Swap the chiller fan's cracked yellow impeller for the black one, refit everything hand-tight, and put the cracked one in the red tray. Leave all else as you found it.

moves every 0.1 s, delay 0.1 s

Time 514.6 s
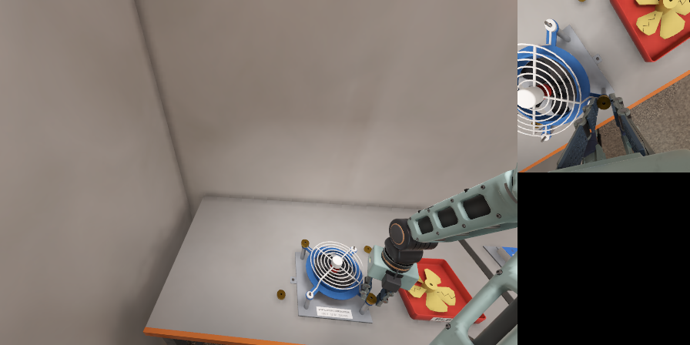C536 R586664324500600500592500461027e582519279

hold
R500500499500501500492
R500500499500514500500
R500500499500538500500
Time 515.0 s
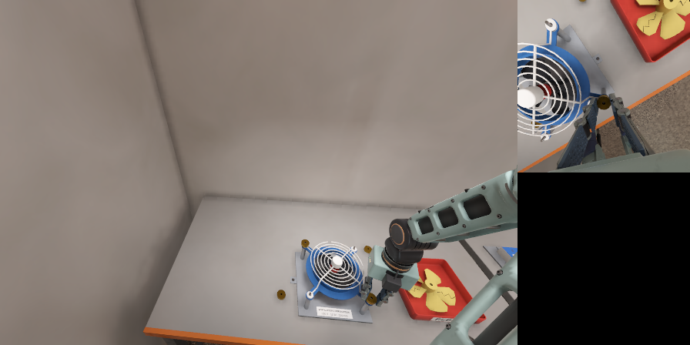C536 R586664324500600500591500459027e582519278

R500500499500554500500
R500500499500559500500
R500500499500560500500
R500500499500560499500
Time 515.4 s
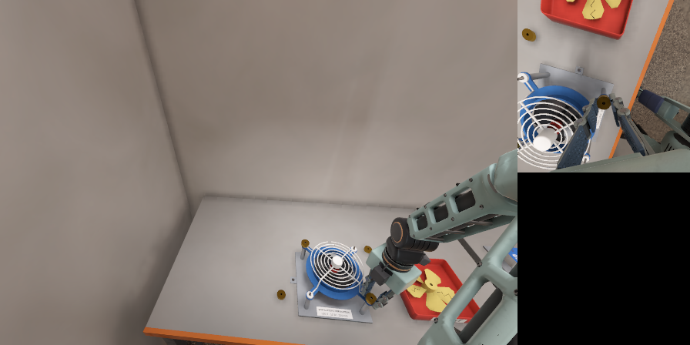C536 R586664324500600500536500407027e577517282

R500500499500561499500
R500500500500559499500
R500500500500559499500
R500500500500560499500
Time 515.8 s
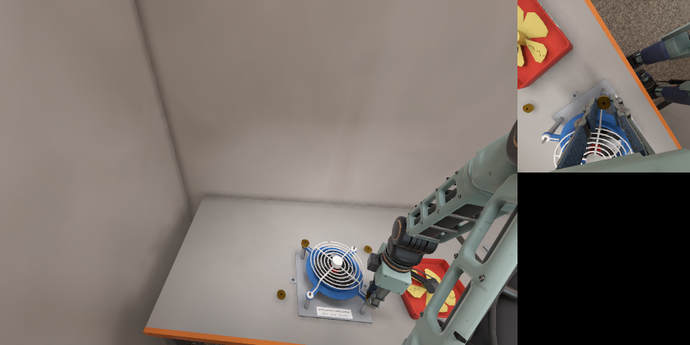C536 R586664324500600500448500414027e570516286

R500500500499559499500
R500500500499560499500
R500500500500559499500
R500500500500559499500
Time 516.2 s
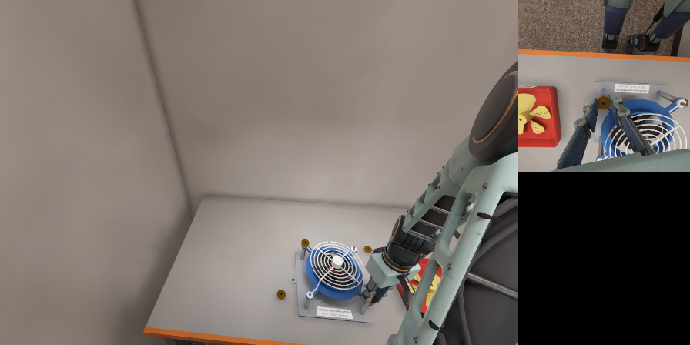C536 R586664324500600500401500487027e564516290

R500500500500559499500
R500500500500559499500
R500500500500560499500
R500500500499560499500
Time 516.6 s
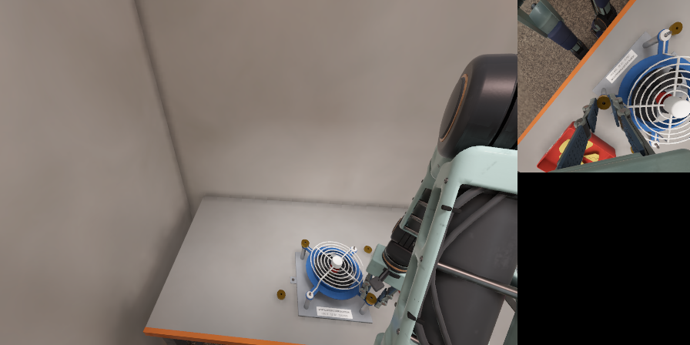C536 R586664324499600500428499569027e558516293

R500500500499560499500
R500500500499560499500
R501500500499560499500
R501500500499559499500
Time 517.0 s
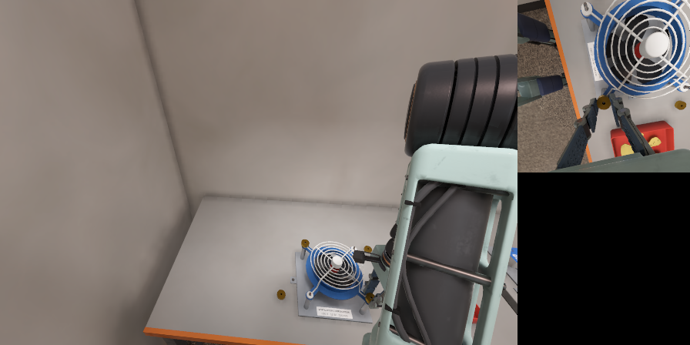C536 R586664324500600500510500599027e552518297

R501500500499559499500
R501500500499559499500
R500500500499559500500
R500500500499560500500
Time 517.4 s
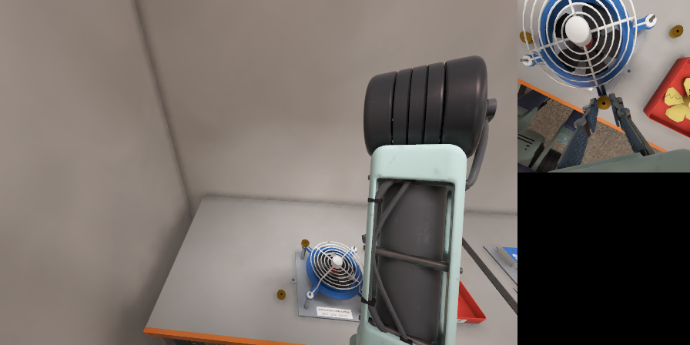C536 R586664324500600500584500555027e544520302

R500500500499560499500
R500500500499559499500
R500500500500546499500
R500500500500522499500
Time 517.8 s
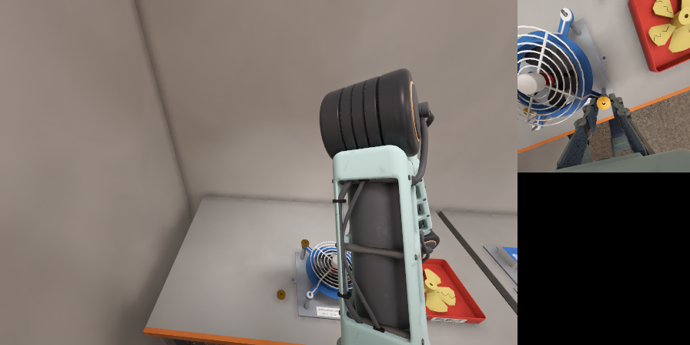C536 R586664324500600500596500471027e535524308

hold
hold
R500500500500500500510
R500500500500500500508
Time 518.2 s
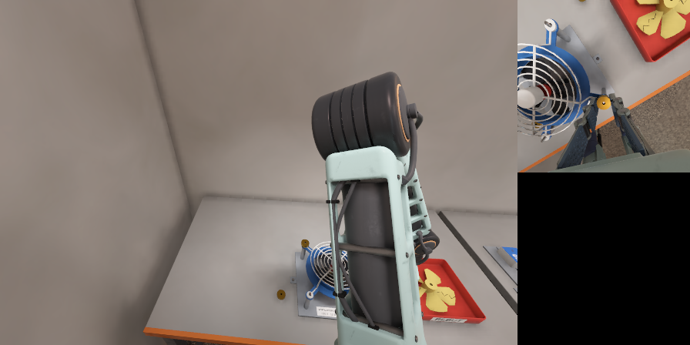C536 R586664324500600500592500461027e534525309

hold
hold
R500500500499496499500
R500500500500475500500
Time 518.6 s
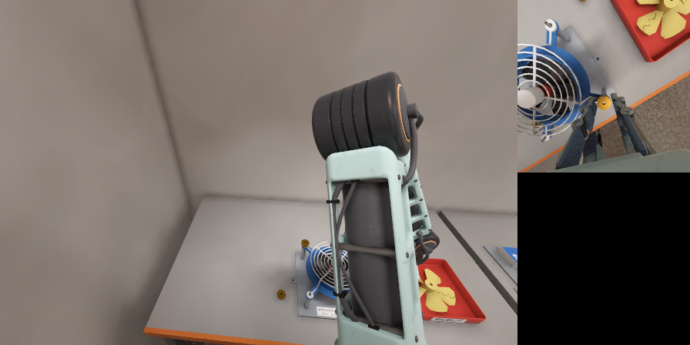C536 R586664324500600500592500461035e534525309

R500500500500453500500
R501500499500442500500
R500500500500441501500
R500500500500440501500
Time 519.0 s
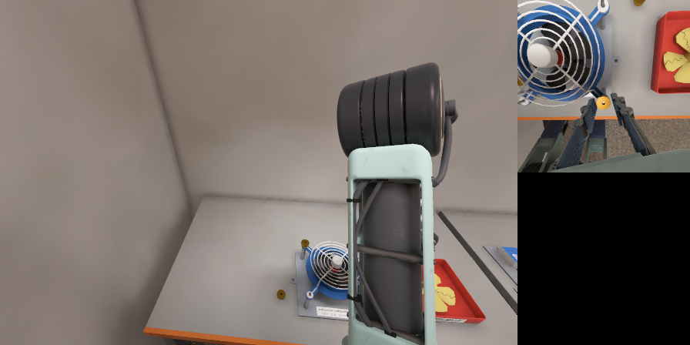C536 R586664324500600500596500529035e539522306

R500499500500441500500
R500499500500441500500
R500500500500441501500
R500500500500440501500
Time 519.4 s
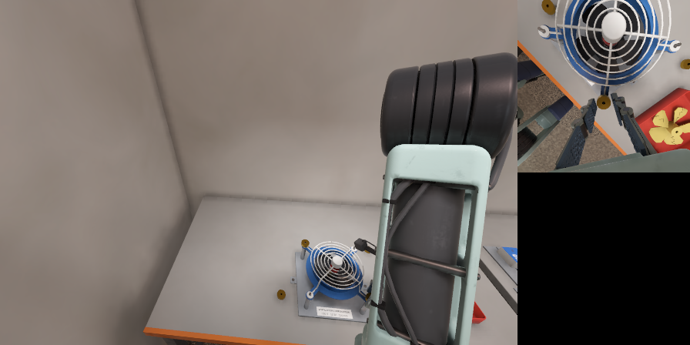C536 R586664324500600500537500593035e547519300

R500500500500441500500
R500500500500440500500
R500500500500440501500
R500500499500441501500
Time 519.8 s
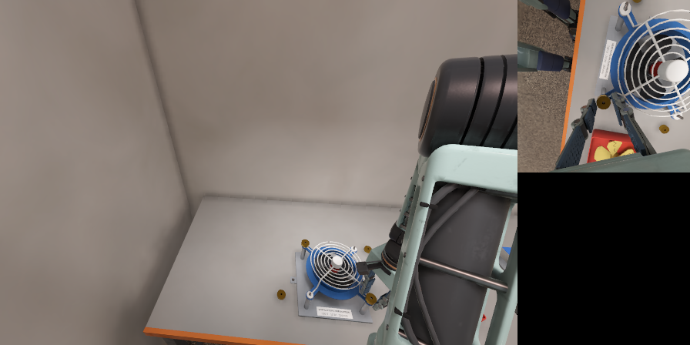C536 R586664324500600500450500586035e555517296

R500500500500442500500e511499493
R500500500500441500500
R500500500500440501500
R500500500500441501500
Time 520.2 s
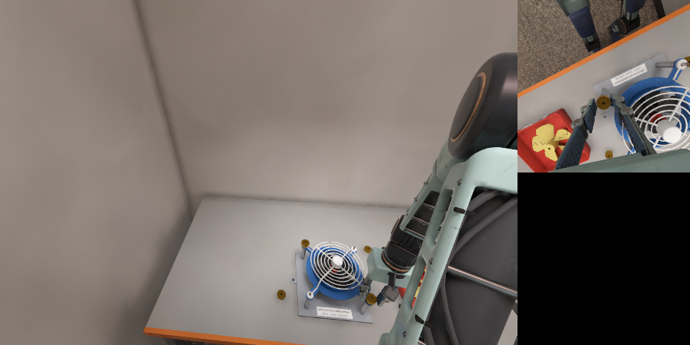C536 R586664324500600500401500515035e561516292

R500500500500441500500
R500500500500441500500
R500500499500440500500
R500500499500440500500
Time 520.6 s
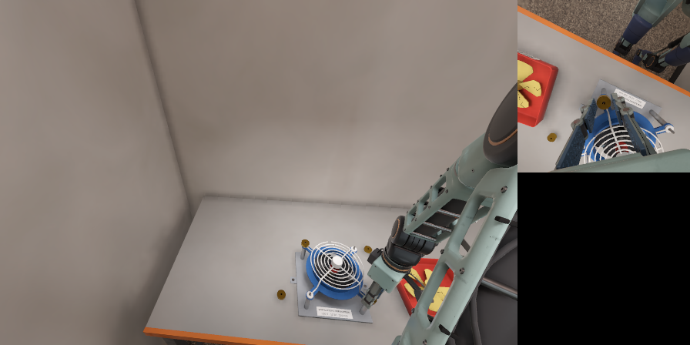C536 R586664324500600500426500432035e567516288

R500500500500441500500
R500500500500441501500
R500500500500440501500
R500500500500441500500
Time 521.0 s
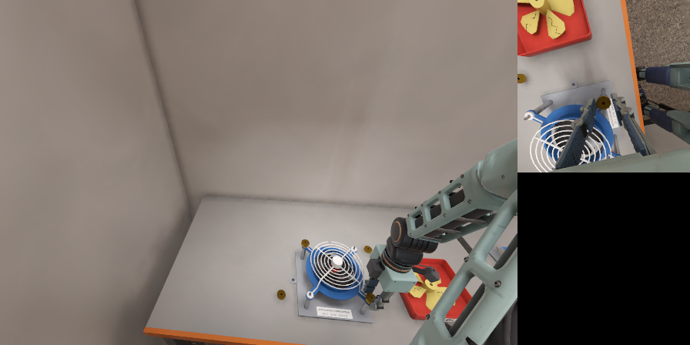C536 R586664324500600500507500400035e573517284

R500501500500440500500
R500501500500441501500
R500500500500446501485
R500500500500465500500
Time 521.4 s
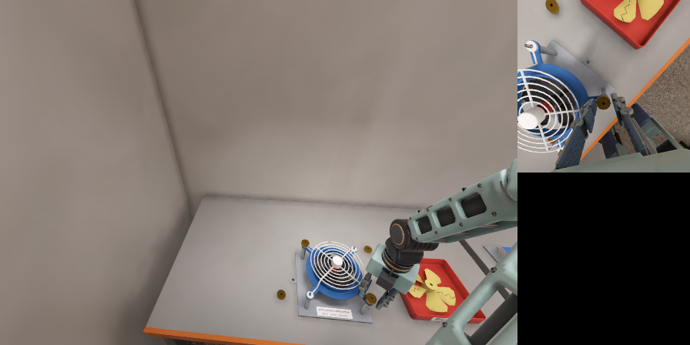C536 R586664324500600500582500443035e581518280

hold
hold
hold
R500500500500500500492
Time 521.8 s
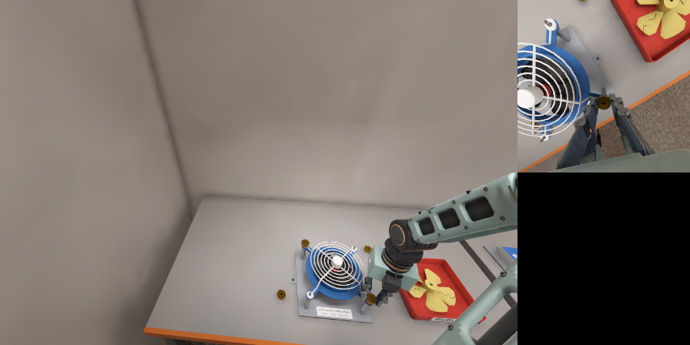C536 R586664324500600500592500461027e583519278

R500500500500504500500
R500500499500525500500
R500500499500547500500
R500500499500557500500
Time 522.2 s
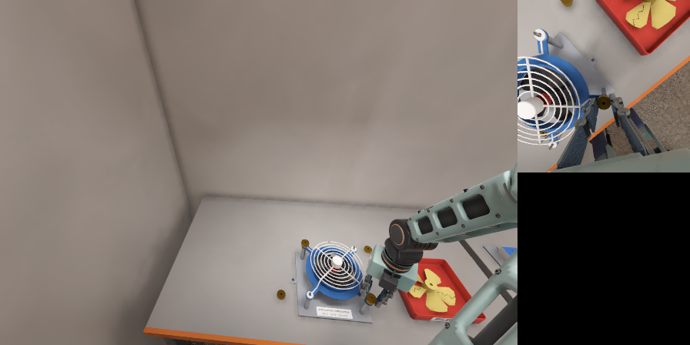C536 R586664324500600500580500439027e582519279

R500500499500560500500
R500500499500559499500e480496512
R500500499500560499500
R500500500500560499500
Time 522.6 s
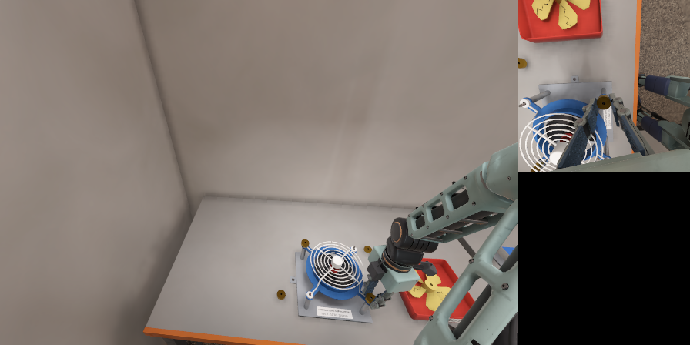C536 R586664324500600500502500400027e575517283

R500500500500559499500
R500500500500559499500
R500500500500559499500
R500500500499559499500
